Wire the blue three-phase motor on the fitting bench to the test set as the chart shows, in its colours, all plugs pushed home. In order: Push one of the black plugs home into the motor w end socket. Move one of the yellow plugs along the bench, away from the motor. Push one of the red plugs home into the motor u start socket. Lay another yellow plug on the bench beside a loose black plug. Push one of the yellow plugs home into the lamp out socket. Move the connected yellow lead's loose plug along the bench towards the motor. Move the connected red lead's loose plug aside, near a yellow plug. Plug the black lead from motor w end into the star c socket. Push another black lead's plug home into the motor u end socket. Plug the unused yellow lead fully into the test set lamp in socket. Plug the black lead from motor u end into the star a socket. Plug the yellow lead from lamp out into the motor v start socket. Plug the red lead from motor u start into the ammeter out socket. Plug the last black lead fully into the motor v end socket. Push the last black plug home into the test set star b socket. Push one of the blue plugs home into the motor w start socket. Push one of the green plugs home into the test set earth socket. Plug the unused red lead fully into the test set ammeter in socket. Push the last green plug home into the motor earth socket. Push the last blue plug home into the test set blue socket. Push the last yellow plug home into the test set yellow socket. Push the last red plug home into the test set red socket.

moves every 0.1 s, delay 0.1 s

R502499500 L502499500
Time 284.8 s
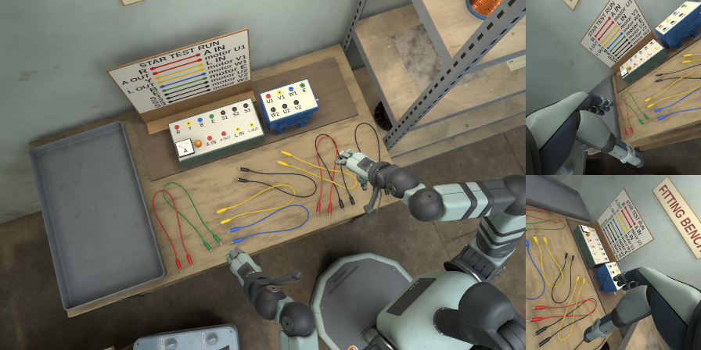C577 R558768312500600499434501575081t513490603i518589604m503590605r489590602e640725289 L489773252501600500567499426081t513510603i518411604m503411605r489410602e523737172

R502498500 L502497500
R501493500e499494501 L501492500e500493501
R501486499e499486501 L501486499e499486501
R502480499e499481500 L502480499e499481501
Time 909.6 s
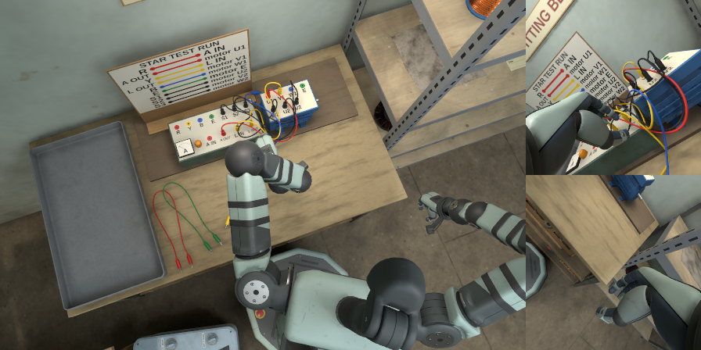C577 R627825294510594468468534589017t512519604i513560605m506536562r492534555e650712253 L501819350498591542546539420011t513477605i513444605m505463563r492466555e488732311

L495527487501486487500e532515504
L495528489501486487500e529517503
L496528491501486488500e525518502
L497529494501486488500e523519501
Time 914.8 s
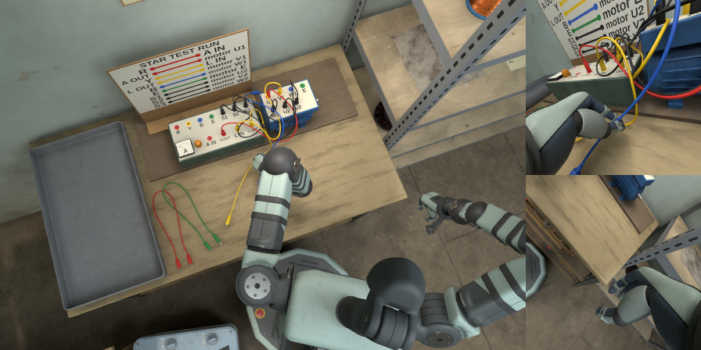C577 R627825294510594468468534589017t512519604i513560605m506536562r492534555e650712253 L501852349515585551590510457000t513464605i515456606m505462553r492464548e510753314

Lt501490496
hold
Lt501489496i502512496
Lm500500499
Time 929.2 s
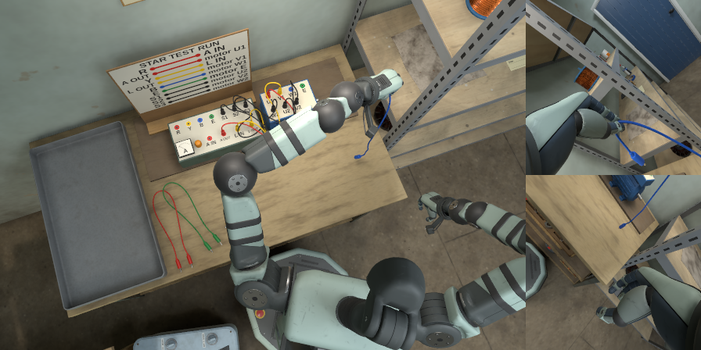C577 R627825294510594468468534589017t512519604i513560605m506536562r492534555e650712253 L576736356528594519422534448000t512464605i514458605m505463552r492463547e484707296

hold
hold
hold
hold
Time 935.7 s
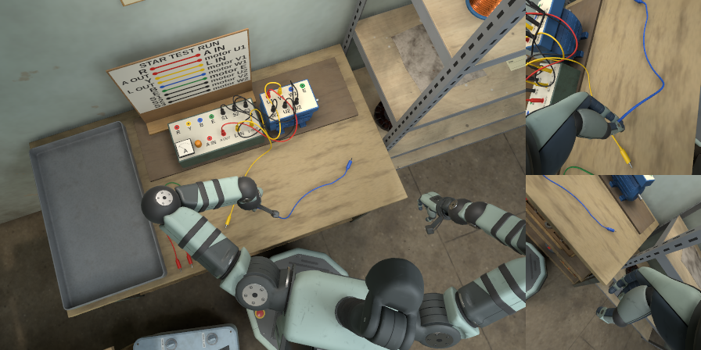C577 R626825294510594468468534589017t512519604i513560605m506536562r492534555e650712253 L492836299491589456482455412000t511464605i514458605m505463552r492463547e439742286

L510520502505500499500e510513514
L511519503505500499500
L513518505506499498500
L514517506506500498500
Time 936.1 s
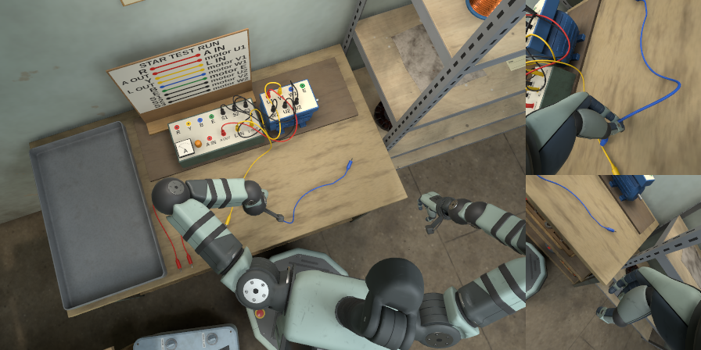C577 R626825294510594468468534589017t512519604i513560605m506536562r492534555e650712253 L497845301492593463481462409000t511464605i514458605m505463552r492463547e443747292

L514516507505500499500
L514515508505500499500
L513513508505500499500
L512511508505500499500
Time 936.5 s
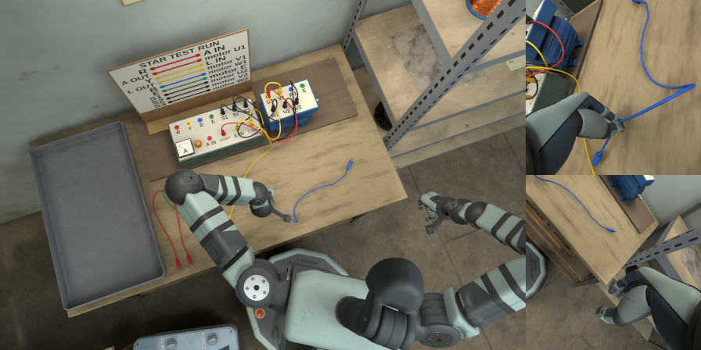C577 R626825294510594468468534589017t512519604i513560605m506536562r492534555e650712253 L503852305494595470481469407000t511464605i514458605m505463552r492463547e450752299

L510508506504500499500
L507505504
L504502501501500499500
hold
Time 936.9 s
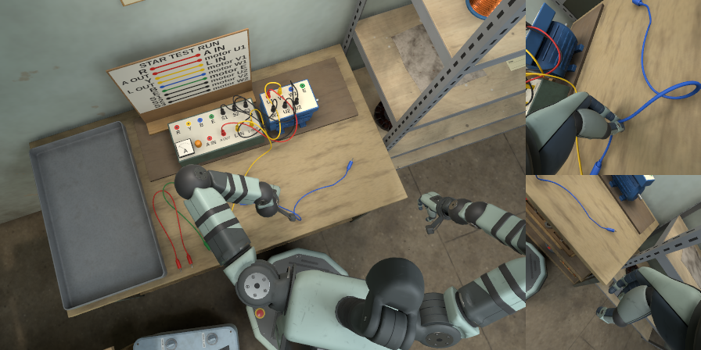C577 R626825294510594468468534589017t512519604i513560605m506536562r492534555e650712253 L507856308495596474481474406000t511464605i514458605m505463552r492463547e454755303

hold
hold
hold
hold
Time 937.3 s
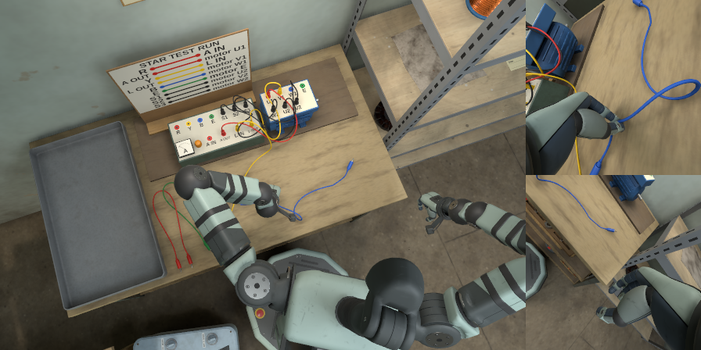C577 R626825294510594468468534589017t512519604i513560605m506536562r492534555e650712253 L507856308495597475481474405000t511464605i514458605m505463552r492463547e454755303

L500500498499496501500
L500500495498492501500
L501499492496488501500
L500499490495485502500e518501510
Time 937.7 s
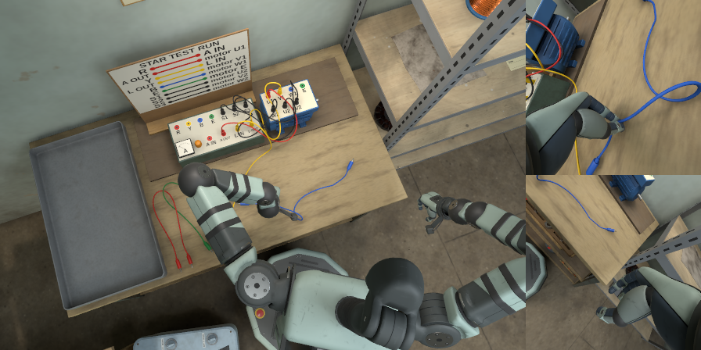C577 R626825294510594468468534589017t512519604i513560605m506536562r492534555e650712253 L507856307496596472489472405000t511464605i514458605m505463552r492463547e457755304

L499500489495483502500
L497500490496483502500
L494500491495483502500
L492500491495483502500
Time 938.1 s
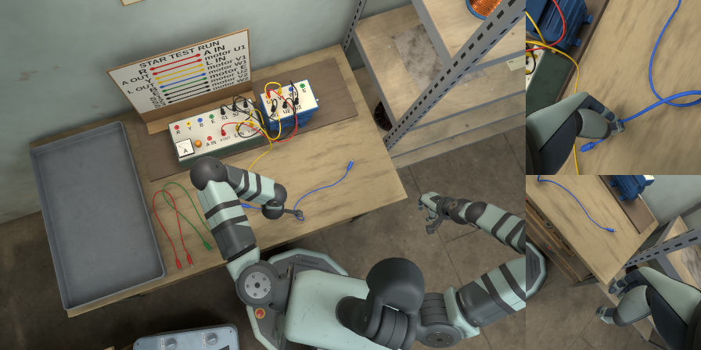C577 R627825294510594468468534589017t512519604i513560605m506536562r492534555e650712253 L507856302501594465513465407000t511464605i514458605m505463552r492463547e464755308

L491500492495483502500
L491501492495483502500
L491501493495483502500
L490500494495484502500
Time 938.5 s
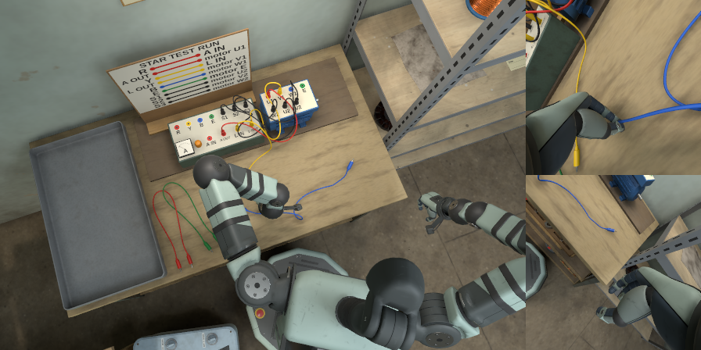C577 R626825294510594468468534589017t512519604i513560605m506536562r492534555e650712253 L503856299509591459538459417000t511464605i514458605m505463552r492463547e466755309

L490500494495484502500
L488500494496486502500
L487500493498492501500e487503495
L486500492
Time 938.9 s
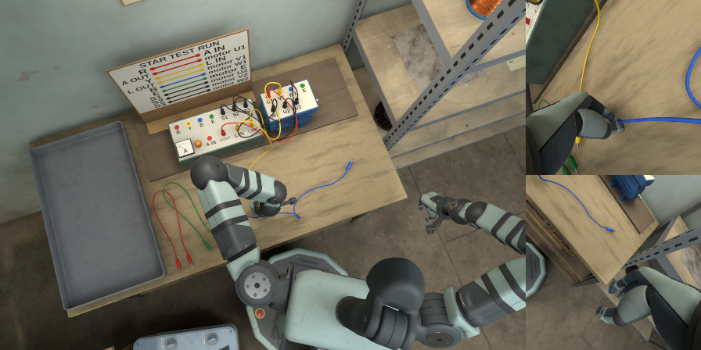C577 R627825294510594468468534589017t512519604i513560605m506536562r492534555e650712253 L499856297516588456556455430000t511464605i514458605m505463552r492463547e464754308

L488500492
L491500494
hold
L499500499
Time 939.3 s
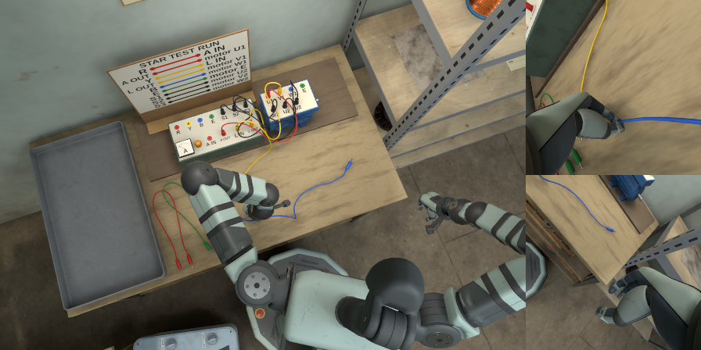C577 R626825294510594468468534589017t512519604i513560605m506536562r492534555e650712253 L494856294516588456556455431000t511464605i514458605m505463552r492463547e459755305

hold
hold
hold
L502495498498499500500
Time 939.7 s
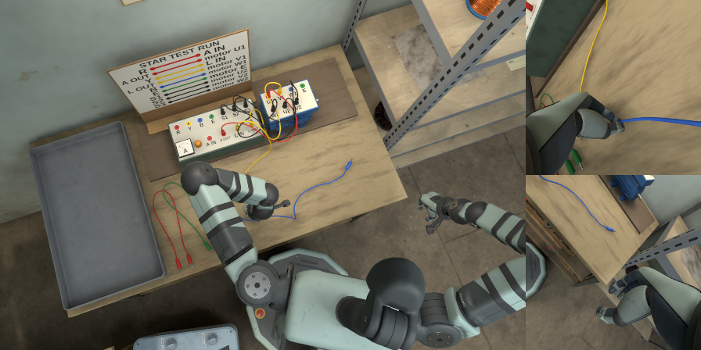C577 R627825294510594468468534589017t512519604i513560605m506536562r492534555e650712253 L494857294516588456556455431000t511464605i514458605m505463552r492463547e458755305

L504490497496498501500
L505484496494497501500
L505479495492496501500
L504478494492495501500
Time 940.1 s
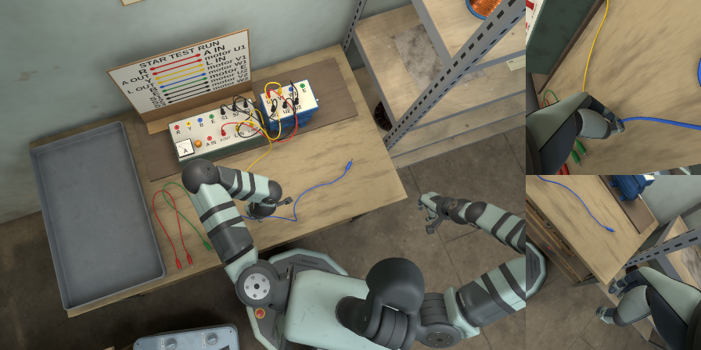C577 R626825294510594468468534589017t512519604i513560605m506536562r492534555e650712253 L496851293517585450559451436000t511464605i514458605m505463552r492463547e459752306

L502478493492495501500
L499478492491496501500
L497478492491496501500e499479496
L494479492491496501500
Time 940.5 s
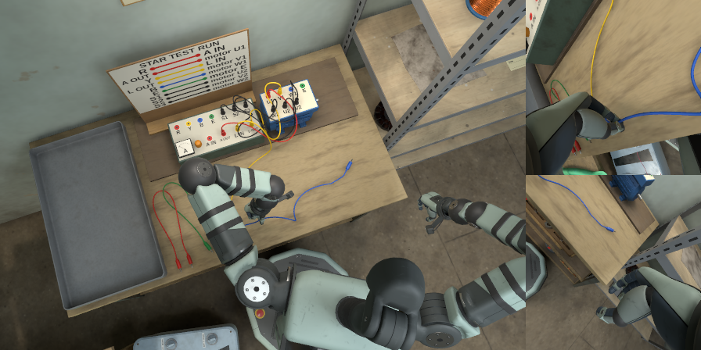C577 R626825294510594468468534589017t512519604i513560605m506536562r492534555e650712253 L496842290520578441564444447000t511464605i514458605m505463552r492463547e459746305

L492480491492496501500e494482492
L490481490492495501500e494483491
L488483490491495501500e492486490
L485488491492496501500e491490490
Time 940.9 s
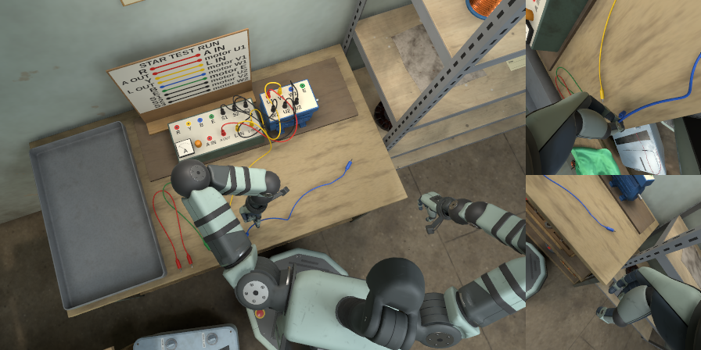C577 R627825294510594468468534589017t512519604i513560605m506536562r492534555e650712253 L493833286523571433568439459000t511464605i514458605m505463552r492463547e456737301

L484494492493497501500e494492493
L487499494495498501500e498496497
L491504496496498501500
L496508498
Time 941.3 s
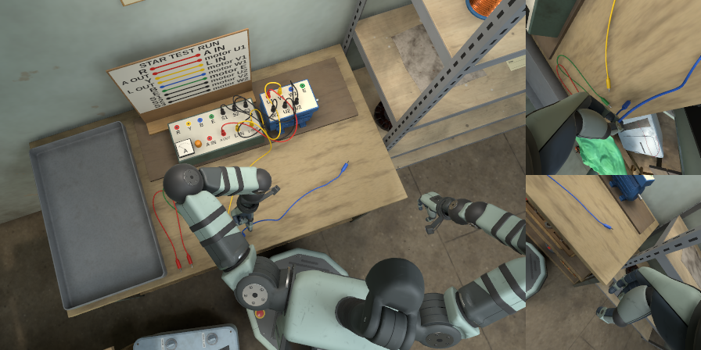C577 R626825294510594468468534589017t512519604i513560605m506536562r492534555e650712253 L487831283526565428571437469000t511464605i514458605m505463552r492463547e453734298

L499511499
L502516500502501500500
L503521502504502499500
L505521504508503499500
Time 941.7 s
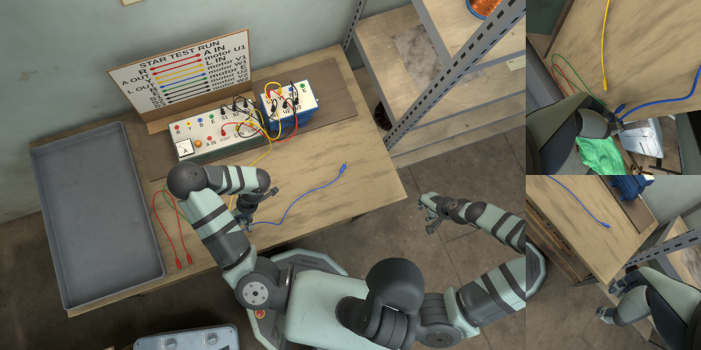C577 R626825294510594468468534589017t512519604i513560605m506536562r492534555e650712253 L487837283525565428571437468000t511464605i514458605m505463552r492463547e454737300

L506521506511504499500
L508519507513505499500
L509518508513505499500
L510517510513505499500
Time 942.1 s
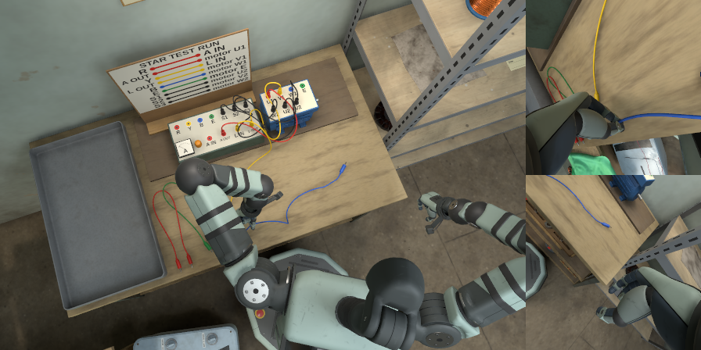C577 R626825294510594468468534589017t512519604i513560605m506536562r492534555e650712253 L490846286522575438567442454000t511464605i514458605m505463552r492463547e458742303

L511517511513505498500
L510515510512505499500
L509512509511504499500
L507509506508503499500i503515494
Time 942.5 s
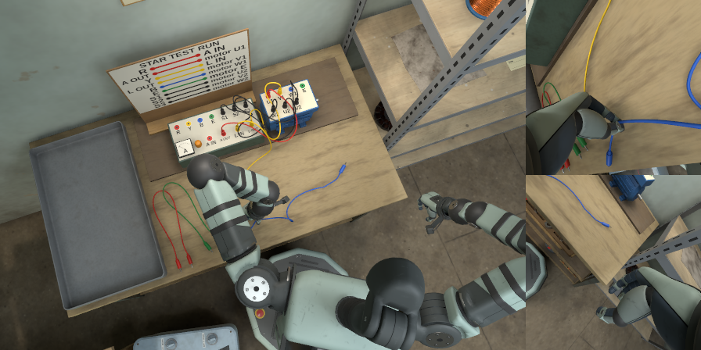C577 R626825294510594468468534589017t512519604i513560605m506536562r492534555e650712253 L494854292519585451562451439000t511464605i514458605m505463552r492463547e464746307

L505507504506502499500e505509503
L502504501e501507501
hold
hold
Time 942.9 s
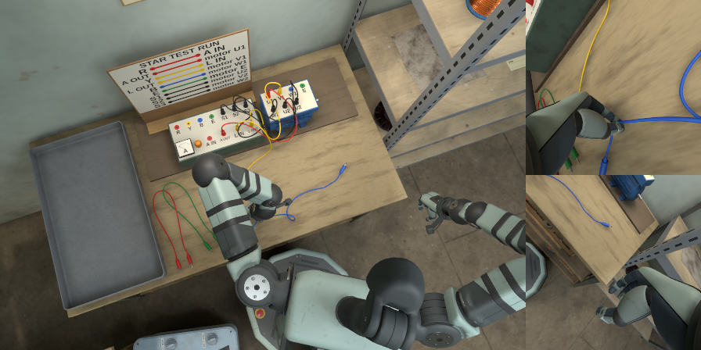C577 R627825294510594468468534589017t512519604i513560605m506536562r492534555e650712253 L496856294519588456560455434000t511464605i514458605m505463552r492463547e466750309

hold
hold
L500499502502497502500
L499500506503493504500
L499500510505489506500
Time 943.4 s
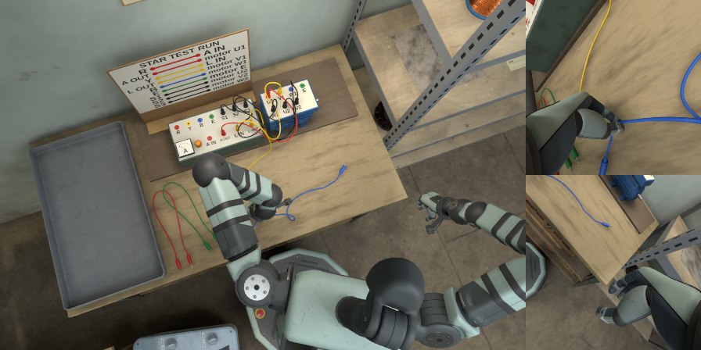C577 R626825294510594468468534589017t512519604i513560605m506536562r492534555e650712253 L496856294518589458562456435000t511464605i514458605m505463552r492463547e467750309

L498500512506486508500
L498499513507485509500
L497499513507485509500
L496500512506485509500
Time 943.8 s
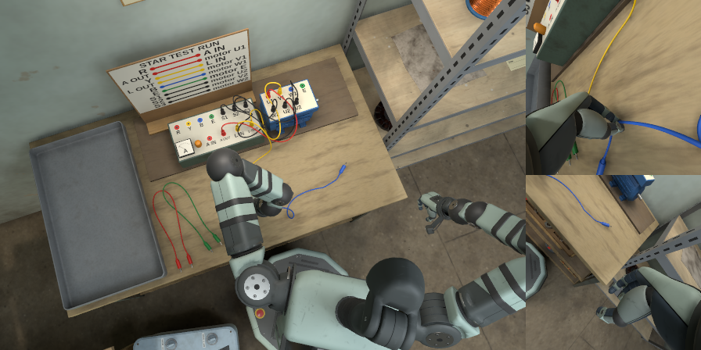C577 R627825294510594468468534589017t512519604i513560605m506536562r492534555e650712253 L495857300515594469578469446000t511464605i514458605m505463552r492463547e476750312

L495500512506485509500
L495500513507485509500e525502504
L494500512507485509500e526498504
L495499511506486508500e524499502
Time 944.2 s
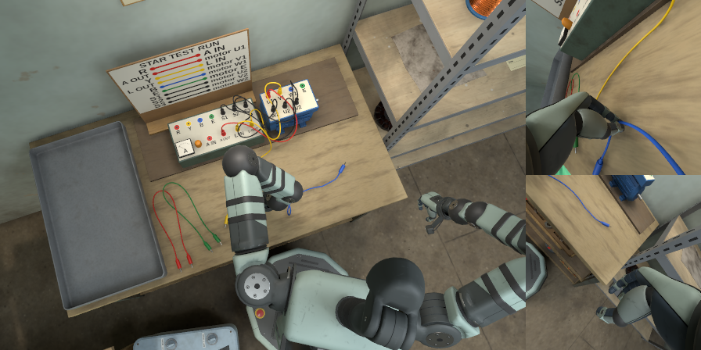C577 R626825294510594468468534589017t512519604i513560605m506536562r492534555e650712253 L493857307508598481592486463000t511464605i514458605m505463552r492463547e486751315

L495500509505488507500e522500501
L495500507504491506500e515500501
L496499505503493504500e510502500
L497500501502496502500
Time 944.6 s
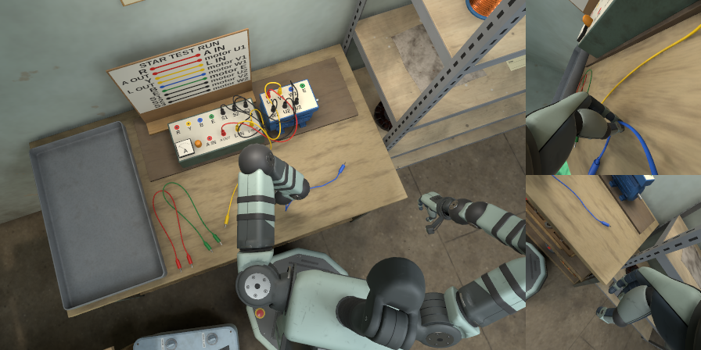C577 R627825294510594468468534589017t512519604i513560605m506536562r492534555e650712253 L490857311500600490598498480000t511464605i514458605m505463552r492463547e495751315

hold
hold
hold
hold
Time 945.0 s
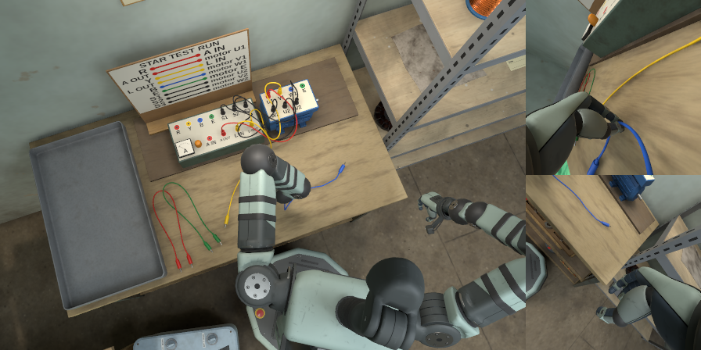C577 R627825294510594468468534589017t512519604i513560605m506536562r492534555e650712253 L490857312498600492599500484000t511464605i514458605m505463552r492463547e496751315

hold
hold
L499500500
hold
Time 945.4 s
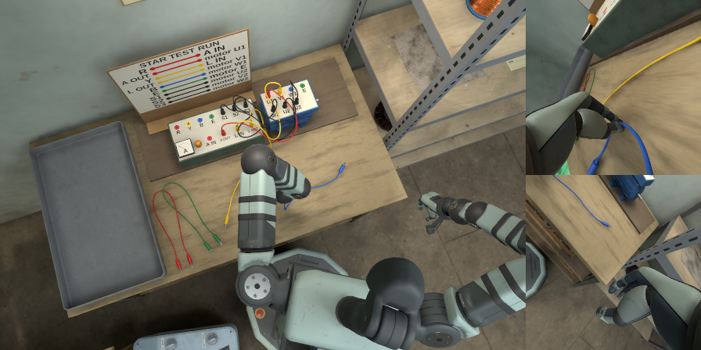C577 R627825294510594468468534589017t512519604i513560605m506536562r492534555e650712253 L490857312498600492599500483000t511464605i514458605m505463552r492463547e496751315

L499500499
hold
hold
L499503499
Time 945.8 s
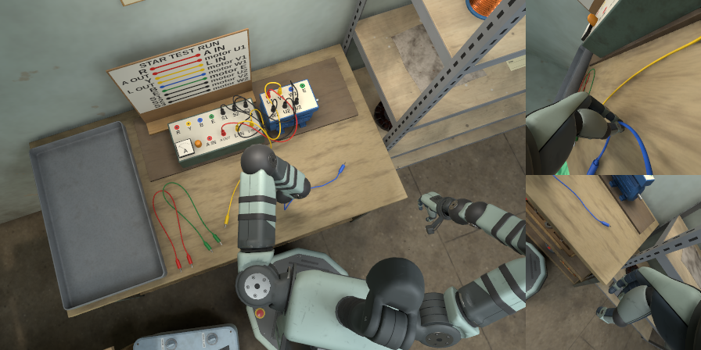C577 R627825294510594468468534589017t512519604i513560605m506536562r492534555e650712253 L490857312498600492599500483000t511464605i514458605m505463552r492463547e496752315

L499504499t503487496i502511496m500500502r500501502
L499496499t502497499i500502499m500500505r500502505
L499487499t502506499i499493500m500502507r500501506
L500479499t502511499i498485501m500501507r500501505e501479498
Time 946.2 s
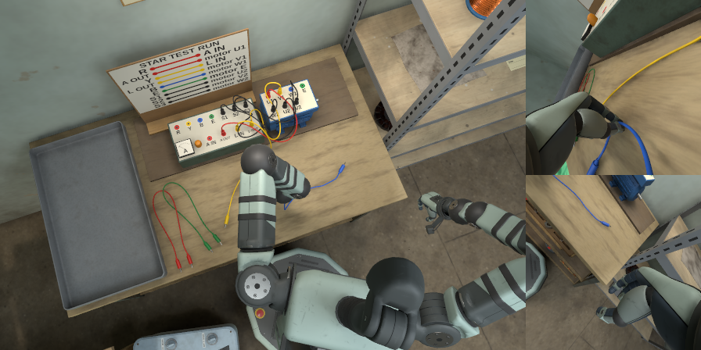C577 R627825294510594468468534589017t512519604i513560605m506536562r492534555e650712253 L490856312498600492599500483000t511465605i514458605m505463556r492465550e496752315

L500475499t502516499i498481499m500500505r500501504e504472497
L499473499t500514500m500500502e501472496
L499475499t500508500i500493499m500500502
L499485499i500498501m500500501
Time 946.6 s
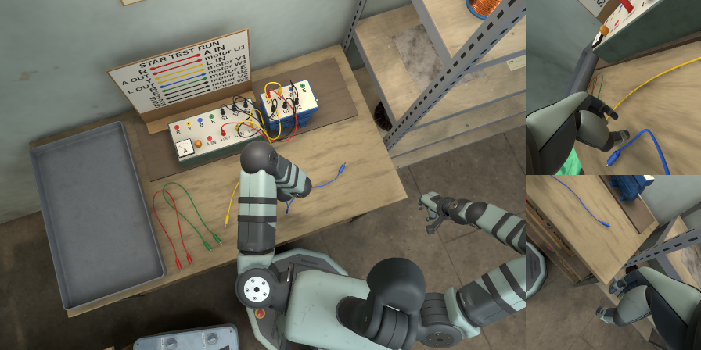C577 R627825294510594468468534589017t512519604i513560605m506536562r492534555e650712253 L490846312498600492599500483016t513480604i512440605m505464562r492466555e496741314

hold
hold
L500499500i500501500
hold
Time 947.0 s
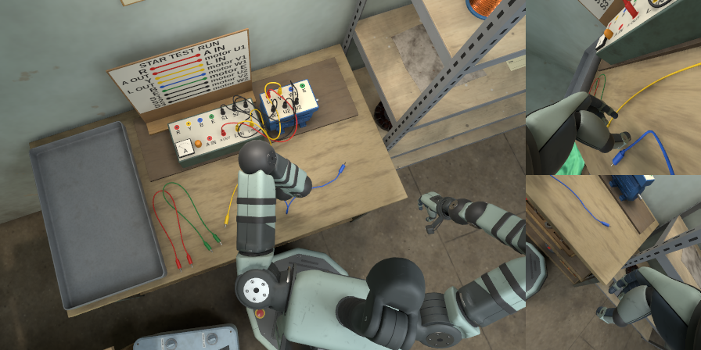C577 R627825294510594468468534589017t512519604i513560605m506536562r492534555e650712253 L490843312498600492599500484018t513482604i512439606m505464562r492466555e496738313

hold
L499500499
hold
B500500501
B500500506
B500500515
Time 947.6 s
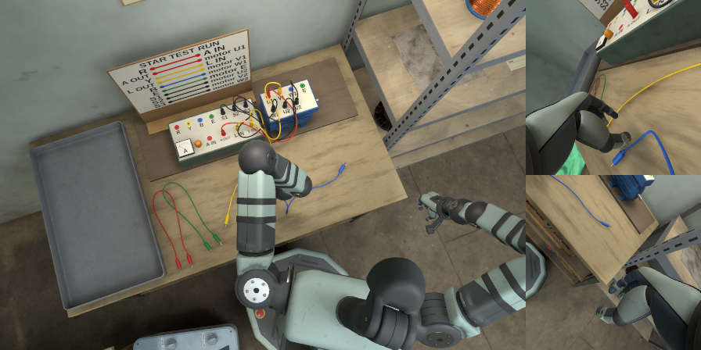C577 R626825295510594468468534588017t512519604i513560605m506536562r492534555e650712253 L489843312498600492599500484018t513482604i512439606m505464562r492466555e495738313

B500500526
B500500537
B500500547
B500500556
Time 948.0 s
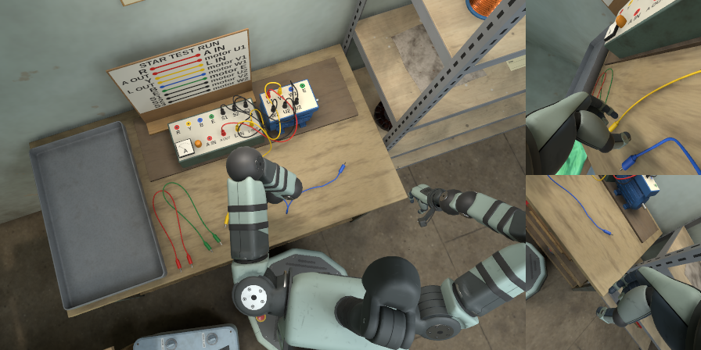C577 R619825302513594469460534585017t512519604i513560605m506536562r492534555e647712261 L481843307499600492600500493018t513482604i512439606m505464562r492466555e488738309

B500500564
B500500569
B500500572
B500500577
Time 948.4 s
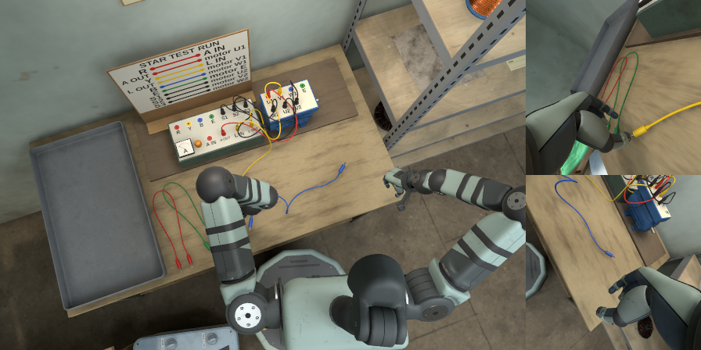C577 R600825315519594472444534575017t512519604i513560605m506536562r492534555e636712279 L463843292501600491599500513018t513482604i512439606m505464562r492466555e471738297

B500500577
B500500577
B500500576
B500500572
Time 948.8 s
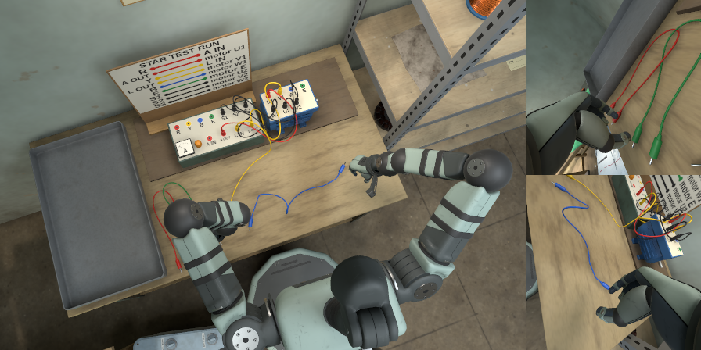C577 R574825325525594477427534560017t512519604i513560605m506536562r492534555e618712299 L447843271503600492593500536018t513482604i512439606m505464562r492466555e454738277

B500500566
B500500559
B500500550
B500500542
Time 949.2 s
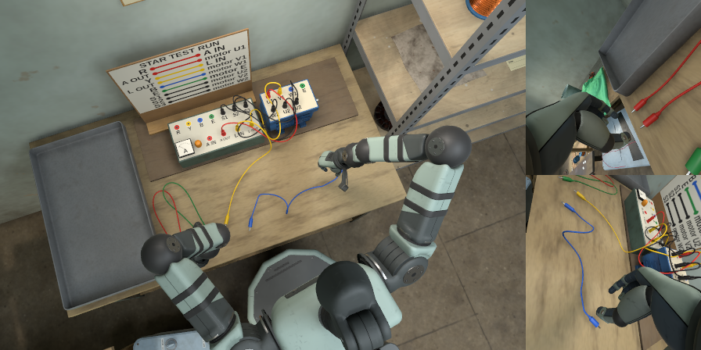C577 R552825328529594483417534545017t512519604i513560605m506536562r492534555e599712312 L438843251504600493585500553018t513482604i512439606m505464562r492466555e442737257

B500500533
B500500521
B500500510
hold
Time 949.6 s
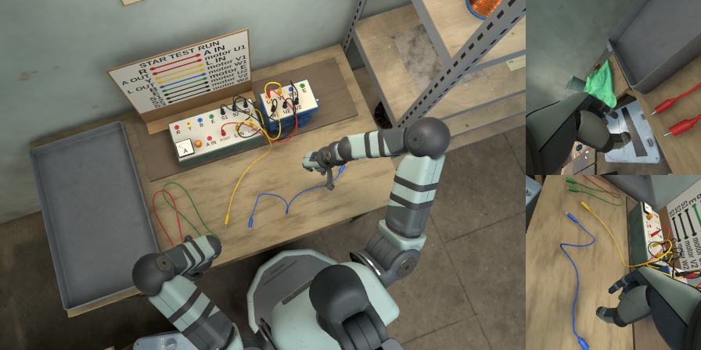C577 R542825328530594485414534537017t512519604i513560605m506536562r492534555e589712317 L435843241505600493580500560018t513482604i512439606m505464562r492466555e439737247

hold
hold
hold
hold
R492497494497500502500 L500493499503502498500
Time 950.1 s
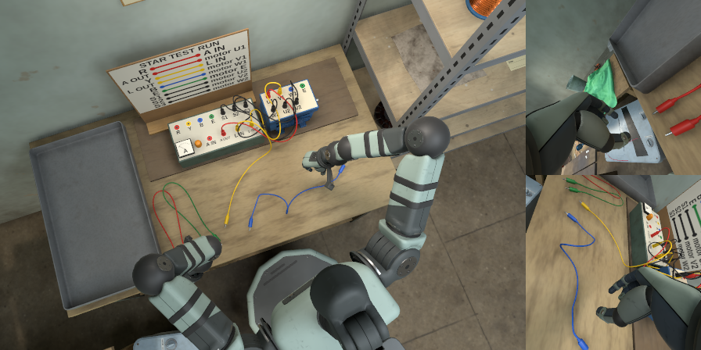C577 R542825329530594485413534537017t512519604i513560605m506536562r492534555e588712318 L435843241505600493580500560018t513482604i512439606m505464562r492466555e438738246

R482496488494499505500 L500485500506505496500
R472499482492498507500 L501477503509507493500
R464502477489498509500 L503472507511509491500
R459506476487498510500 L505472511513510491500
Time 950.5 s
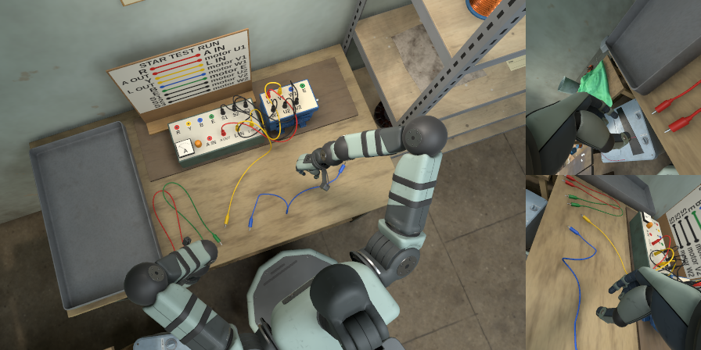C577 R535824324524594478411531533017t512519604i513560605m506536562r492534555e587714319 L436837242511599501583491555018t513482604i512439606m505464562r492466555e435730239

R459510476487498511500 L506474514513510491500
R461514477487498511500 L507476517513510491500
R462516477487498511500 L509478520513510490500
R464519478488498511500 L510480521512510490500
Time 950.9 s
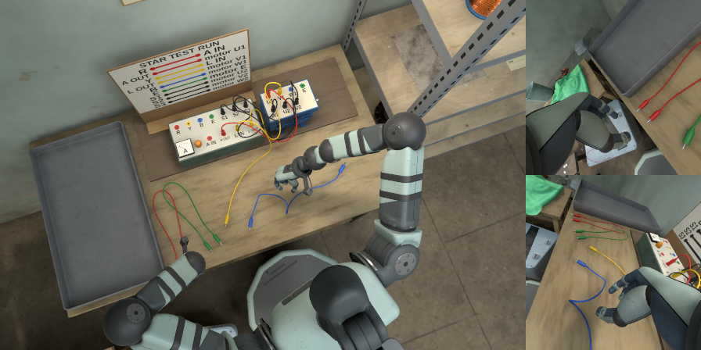C577 R516829313511591460406522525017t512519604i513560605m506536562r492534555e579724325 L439826249526595517587469537018t513482604i512439606m505464562r492466555e431719221

R464522478488498511500 L510482522512510491500
R466526480487498511500 L511485524513509491500e491507474
R469530482487499511500 L511487525513509490500
R475532485489499510500 L511490526513510490500
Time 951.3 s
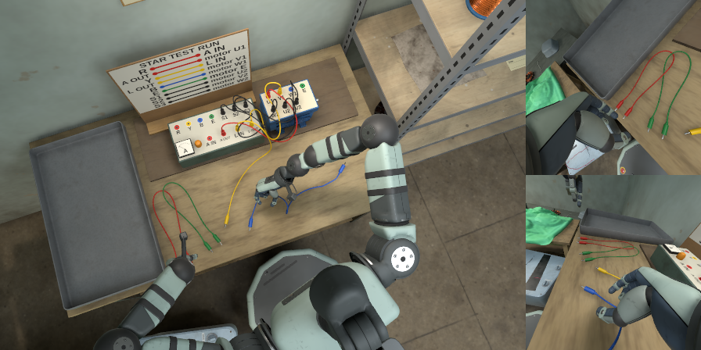C577 R500838304499582443402511519017t512519604i513560605m506536562r492534555e569741331 L444818260543586529586452517018t513482604i512439606m505464562r492466555e427719207

R482532488490499509500 L512492527513510491500
R490528493493499507500 L512495525512509492500
R496521497496499504500 L511497522510508493500
R499511499498500502500 L510499518508506494500
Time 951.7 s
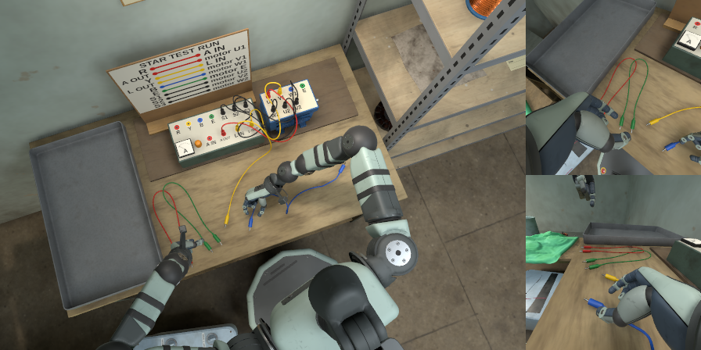C577 R491851298490572432401502516017t512519604i513560605m506536562r492534555e563762331 L449814272559572537579439494018t513482604i512439606m505464562r492466555e424724201

L507501513505504496500
L504501506
R502499499500500500500 L502500501
hold
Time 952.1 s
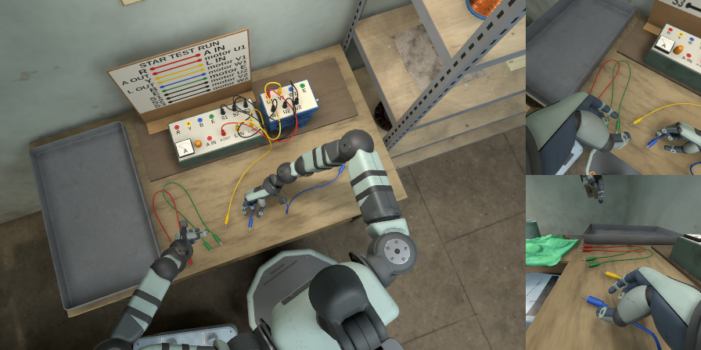C577 R490854298489571430401500516017t512519604i513560605m506536562r492534555e563766330 L452815278565565538574435484018t513482604i512439606m505464562r492466555e423727202

hold
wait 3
L502499499
hold
hold
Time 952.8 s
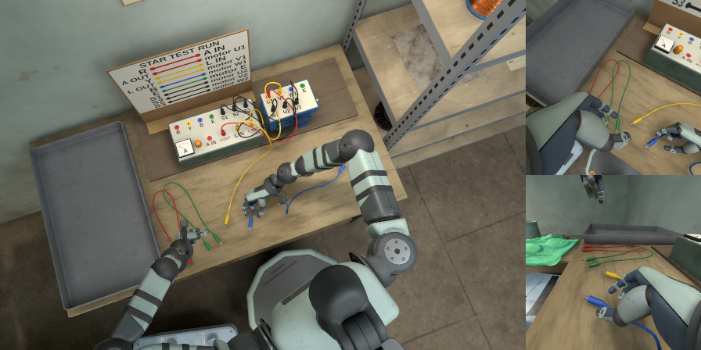C577 R490854298489571430401500516017t512519604i513560605m506536562r492534555e563766330 L452814278565565538574435484018t513482604i512439606m505464562r492466555e423727202

hold
R498503495t500503500i499497500
R496506491500501500500t500504500i500497500
R496508490t501509499i501493499m500500498r500500499
R497510492500501500500t500501500i500499500m499500500r500500501
